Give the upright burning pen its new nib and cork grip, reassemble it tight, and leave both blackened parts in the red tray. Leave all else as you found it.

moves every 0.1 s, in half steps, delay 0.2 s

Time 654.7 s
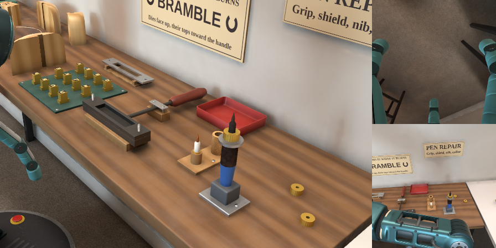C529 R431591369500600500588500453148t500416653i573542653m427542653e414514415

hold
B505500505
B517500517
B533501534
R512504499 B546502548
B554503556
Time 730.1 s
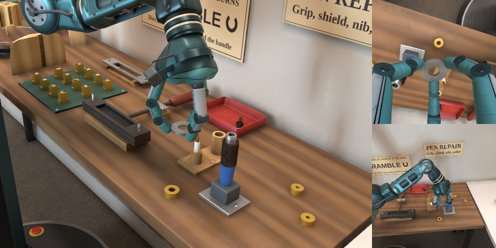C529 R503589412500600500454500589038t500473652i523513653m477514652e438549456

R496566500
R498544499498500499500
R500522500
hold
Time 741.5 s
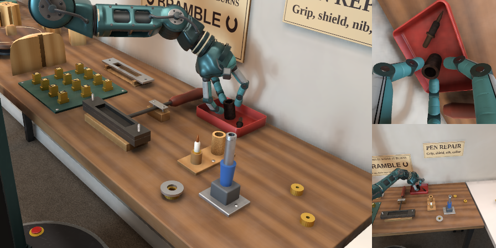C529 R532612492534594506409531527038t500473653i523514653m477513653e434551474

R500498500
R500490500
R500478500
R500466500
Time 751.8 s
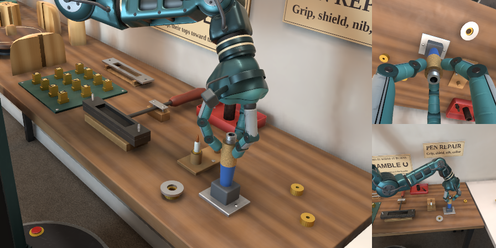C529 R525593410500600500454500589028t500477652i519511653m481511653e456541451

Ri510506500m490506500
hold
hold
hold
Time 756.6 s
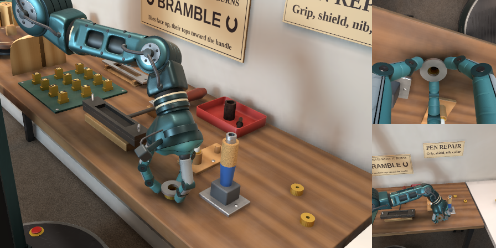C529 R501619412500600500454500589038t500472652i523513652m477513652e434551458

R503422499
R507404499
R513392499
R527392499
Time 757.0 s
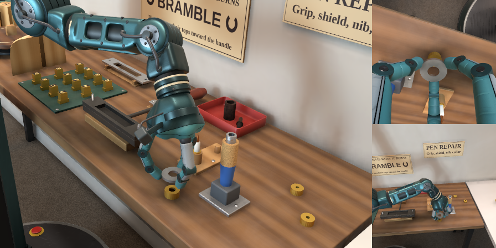C529 R501609412500600499454501589038t500472652i523513652m477513652e433551458

R541394496
R562414494
R582444492502502501500
R586480492
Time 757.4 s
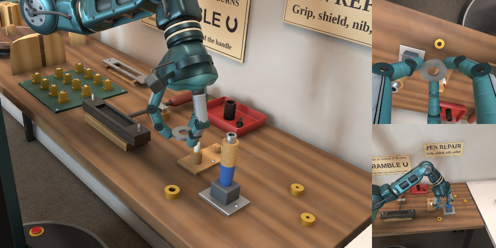C529 R506586412501600499454501589038t500472652i523513652m477513652e441549455

R575510494
R547528497
R521532498
R504524500
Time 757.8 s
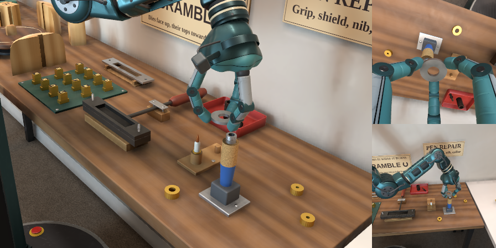C529 R523580410500600500454499589038t500472652i523513652m477513652e456541450

R497512501
hold
R500500500
hold
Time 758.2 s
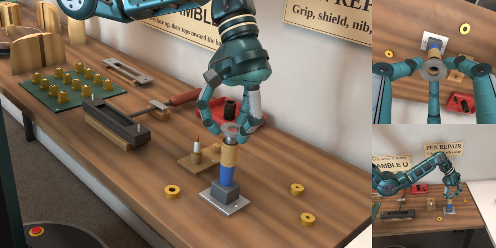C529 R525585410500600500454500589038t500472652i523513652m477513652e457540450

R500500500
hold
R498502499
R500504500
R500508500
R500510500
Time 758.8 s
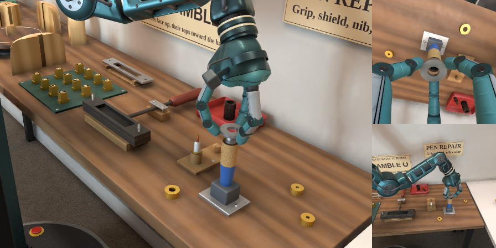C529 R525586410500600500454500589038t500472652i523513652m477513652e457540450

R500512500
R500512500
R500510500
R500510500
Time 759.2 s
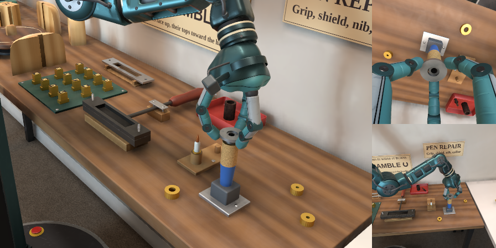C529 R525588410500600500454500589038t500472652i523513652m477513652e457540450

R500512500
R500510500
hold
hold
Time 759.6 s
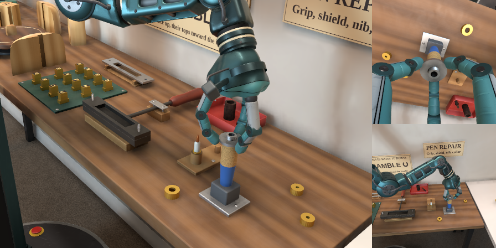C529 R525590410500600500454500589038t500472652i523513652m477513652e456540450

Rt500506498i492495497m508495497
Rt500502499i498499499m502499499
Rt500499500i501500500m499500500
Rt500499500i501501500m499501500
Rt500498500i502501500m499501500
Rt500498500i502501500m498501500
Rt500496500i503502500m497502500
Rt500497500i504502500m496502500
hold
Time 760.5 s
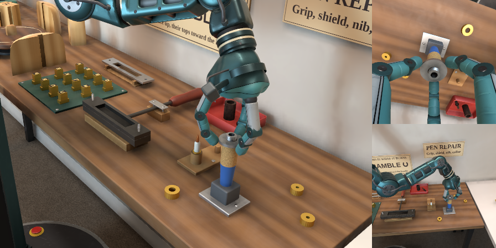C529 R525590410500600500454500589043t500469652i526515653m475515652e456541451

hold
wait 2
R500498500
R500488500
R500476500
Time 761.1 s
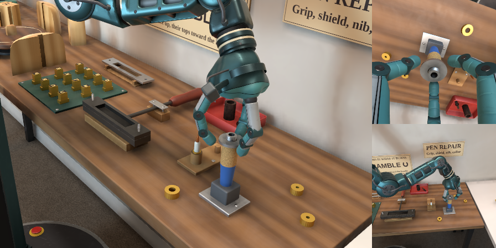C529 R525590410500600500454500589051t500466652i529517653m471517653e456541451

R500464500
R498458505
R492458518
R483464538
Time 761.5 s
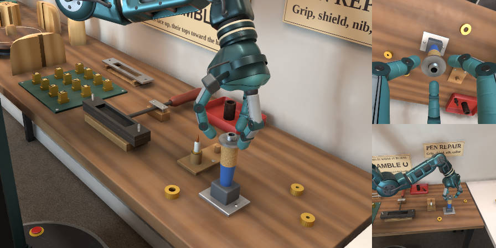C529 R525586410500600500454500589051t500466652i529517653m471517653e457540450

R469480565
R459496587499502502500
R456518594
R460538585
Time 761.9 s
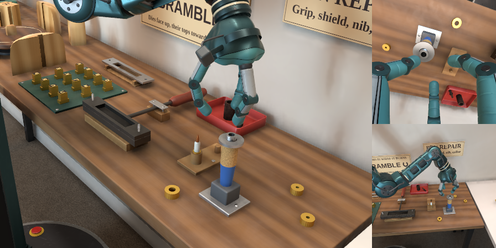C529 R522579417501600500454500589051t500466652i529517653m471517653e454543454

R469564565502502501500
R480576541
R491568520
R498548505
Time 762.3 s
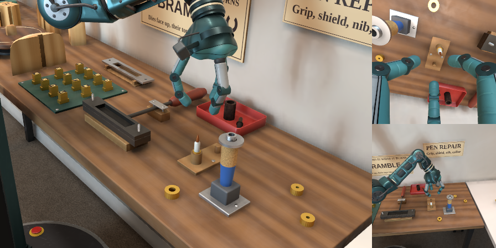C529 R514586435500600499456501590051t500466652i529517653m471517653e444548463

R500524500
R500508500
hold
hold
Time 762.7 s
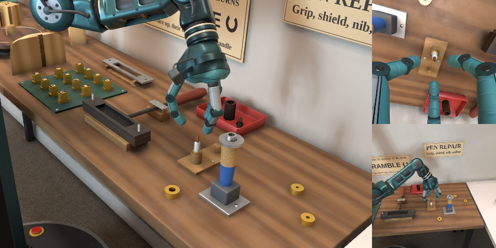C529 R512597438500600500456500590051t500466652i529517653m471517653e440550464

R500518500t500503500i497498500m503498500
R500538500t500508500i492495500m504497500
R499552502t500510500i491495500
R499554502t500505500i495497500m504497500
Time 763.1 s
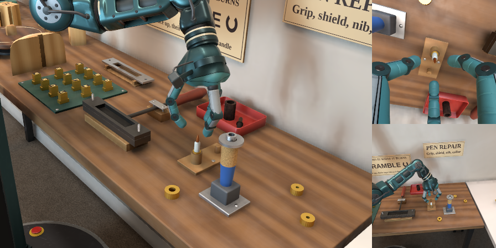C529 R512600438500600500456500590048t500468652i528516653m472516653e440550464

R499546502t500504500i497498500m504497500
R500532500m504497500
R500516500i496498499m503498499
Rt500506498i491495497m507496497
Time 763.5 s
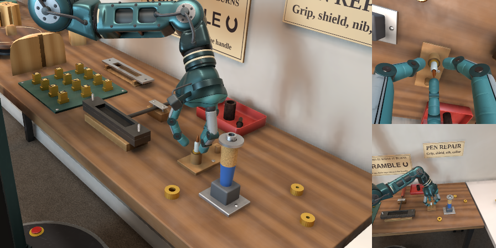C529 R512610438500600500456500590034t500476652i521512653m477513653e439550464

Rt500500501i499500500m501499500
Rt500499501i502501501
Rt500500501i500500502m499501502
Rt500505500i497498501m503498501
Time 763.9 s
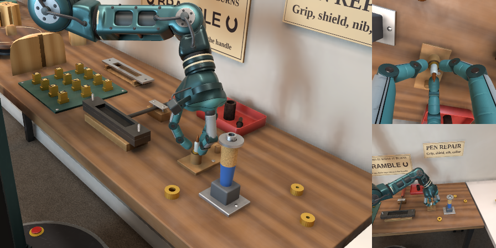C529 R512611438500600500456500590025t500479652i517510651m482511651e439550464

hold
Rt500505500i494497500m505497500
Rt500505500i495497500m505497500
Rt500505500i494497500m505497500
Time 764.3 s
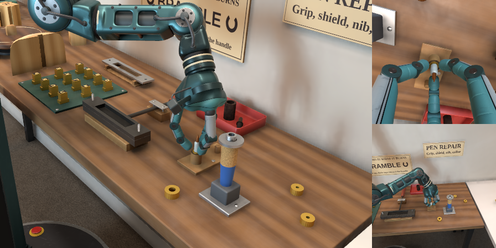C529 R512611438500600500456500590020t500482653i515509653m483510653e439550464

Rt500505500i494497500m505497500
Rt500505499i494497499m505497499
Rt500501499i497498498m502499499
Rt500505497i492496495m507496496
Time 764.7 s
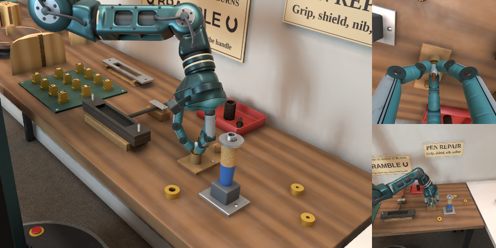C529 R512611438500600500456500590010t500487653i511506654m488507653e439550464

Rt500509495i487493492m512493493
Rt500512494i484491490m515491491
R500498500t500510495i487492492m512493493
R502488501t500508497i489494494m510494495
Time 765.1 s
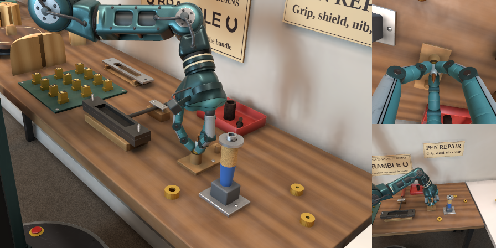C529 R512611438500600500456500590007t500488652i509505653m489506653e439550464

R502476501
R500462500
R500448500t500508496m510494494
R502422496
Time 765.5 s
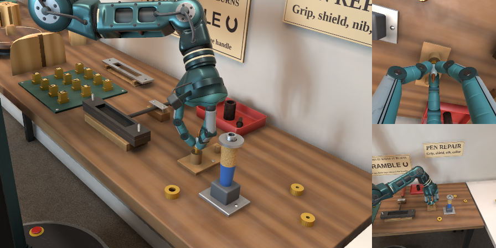C529 R512608438500600500456500590007t500488653i509505653m489506653e439550464

R503400493
R507390484
R512394473t500509495i487492492m512493493
R523402453t500510495m513492492
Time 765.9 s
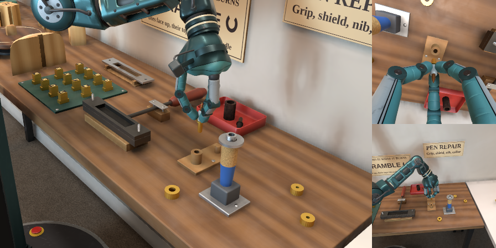C529 R513590437500600500456500590007t500488653i509505653m489506653e441549464

R531418435t500511494i485491491m514492491
R540448415499498502500t500509496i487492493m512493493
R544478406t500507497i489494494m510494495
R537506416t500508496m510494494
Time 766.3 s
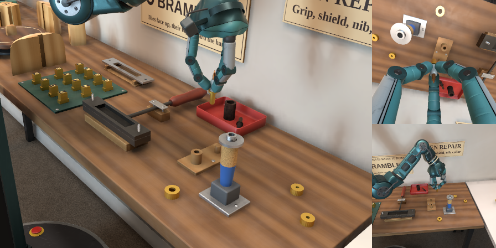C529 R518571426500600500456500590007t500488652i509505653m489506652e452545459

R527524438t500510495i488492492m512493493
R515532467i486492491m513492492
R507530490t500511494m514492491
R502518501t500509495i488493493m512493493
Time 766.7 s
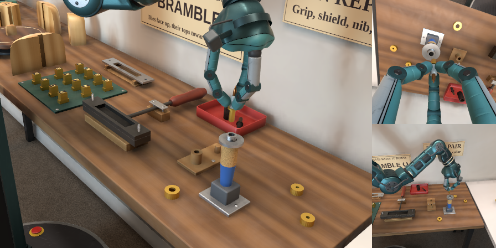C529 R525573410499600500455499589007t500488652i509505653m489506653e460538450

R499506502t500508496i490494494m510494494
hold
hold
hold
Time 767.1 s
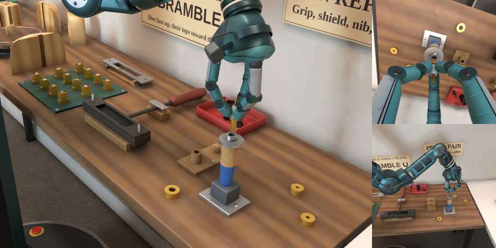C529 R525576410500600500455500589007t500488652i509505653m489506652e459538449

hold
R498502499
R498504499
R498506499
R500508500
R500510500
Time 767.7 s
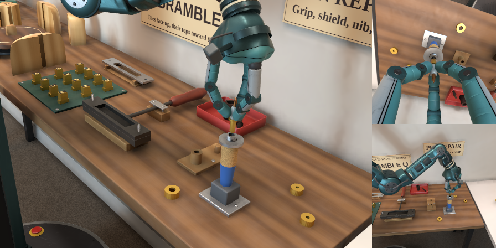C529 R525576409500600500455500589007t500488652i509505653m489506652e459539450

R500510500
R500512500
R500512500
R500512500
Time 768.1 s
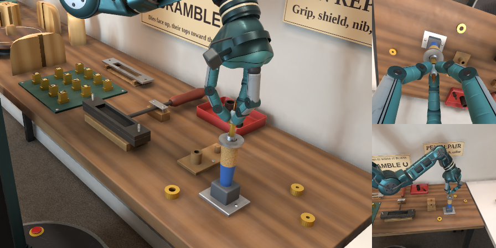C529 R525578409500600500455500589007t500488652i509505653m489506652e459539450

R500510500
R499512502
R500512500
R500510500
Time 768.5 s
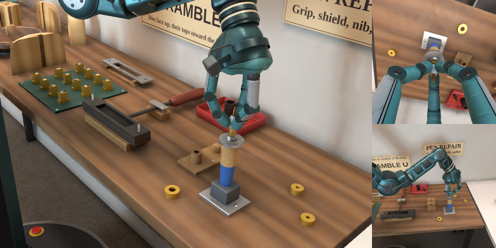C529 R525581409500600500455500589007t500488652i509505653m489506652e458539450

R500508500
R500506500
hold
R500500500
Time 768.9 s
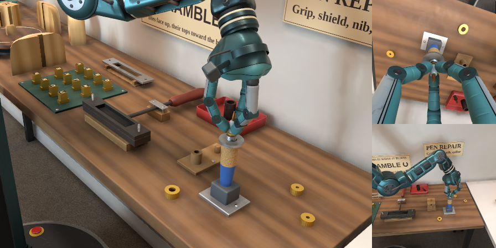C529 R525583409500600500455500589007t500488652i509505653m489506652e457540450

hold
Rt500506498i492495496m507495496
Rt500502499i497498499m503498499
Rt500499500i501500500m499500500
Ri501501500m499501500
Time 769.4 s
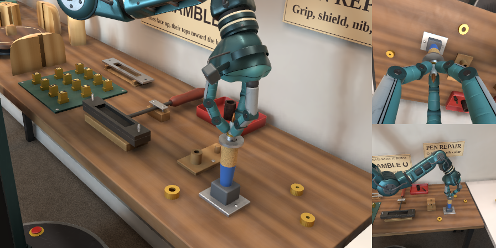C529 R525584409500600500455500589008t500488653i509505653m489506653e457540450

Rt500498499i502501499m498501499
Rt500498499i502501499m498501499
Rt500494500i506503500m495503500
Rt500489500i510506500m491505500
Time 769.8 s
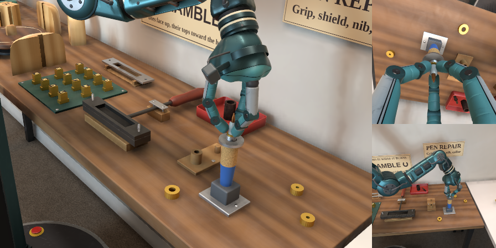C529 R525584409500600500455500589012t500486652i511506653m487508652e457540450

Rt500488500i512507500m489506500
Rt500491500m492504500
hold
hold
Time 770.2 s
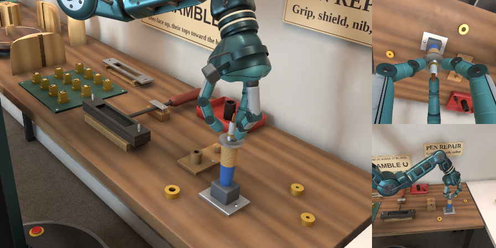C529 R525584409500600500455500589033t500474652i521512653m478513652e457540450

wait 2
R500498500
R500484500
R500466500
R500448500
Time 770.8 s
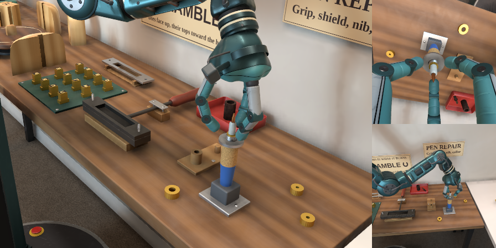C529 R525583409500600500455500589040t500472652i524514653m476514652e457540450

R497440501
R484446502
R466460503
R441480505500498500500
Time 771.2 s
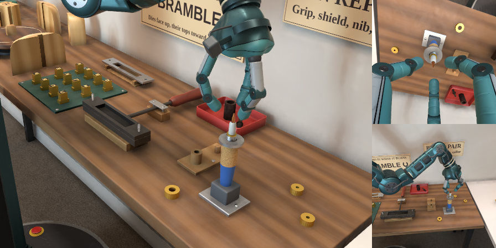C529 R524572410500600499455500589040t500472652i524514653m476514652e459538449

R422504507
R422536507
R436564507
R455586504502498501500
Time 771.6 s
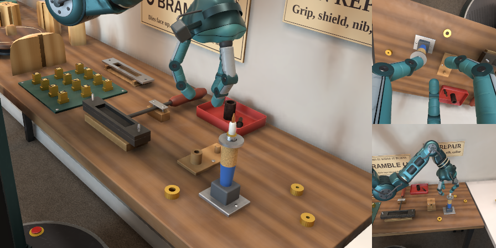C529 R511570411500600499454501589040t500472652i524514653m476514652e452543451

R468598503
R479602502
R487602501
R491596500
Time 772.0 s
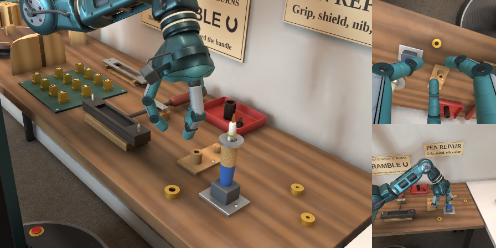C529 R502588412500600500453500588040t500472652i524514653m476514652e439549456

R493588501
R497568501
R500546500
R500522500
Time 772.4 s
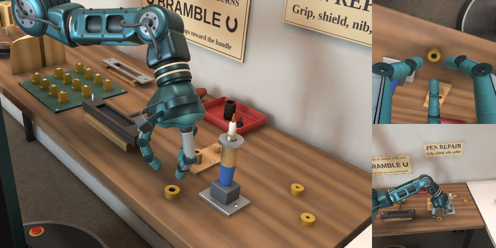C529 R500608412500600500454499589040t500472652i524514653m476514652e434551458

R500508500
hold
hold
R500516500
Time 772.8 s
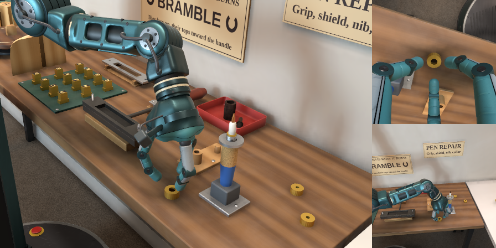C529 R500613412500600500454500589040t500472652i524514653m476514652e434551458

R500534500
R500538500
R503530499
R502516501
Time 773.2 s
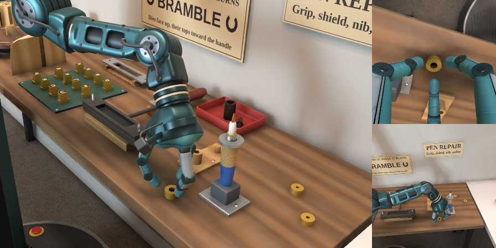C529 R500617412500600500453500589040t500472652i524514653m476514652e434551458

R500506500
hold
hold
R500500500500498500500t500502500i497498500m502499500
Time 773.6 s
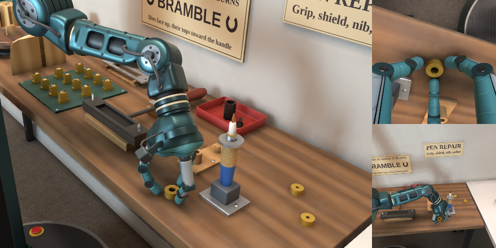C529 R501620412500600500453500589040t500472652i524514653m476514652e435551458

Rt500505500i495497500m504498500
hold
Rt500505500i495497500m504498500
Rt500505500i495497500m504498500
Rt500505500i495497500m504498500
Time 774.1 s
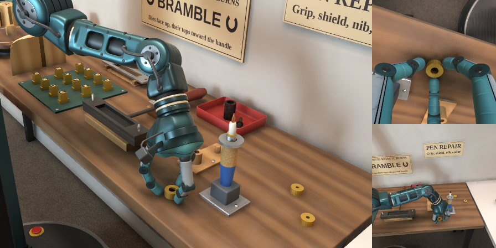C529 R501620412500600500453500588033t500476652i521512653m478513652e435551458

Rt500505500i495497499m504498500
Rt500503499i495497498m504498499
Rt500508496i488493493m511494494
R500500500t500513493i481489489m518490490
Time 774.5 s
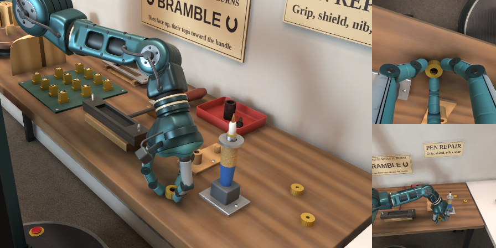C529 R501620412500600500453500588025t500479653i518510654m481511653e435551458

R500496500t500515492i480489488m519489489
R500480500
R500462500t500509496i487492493m513493494
R500436500500494500500
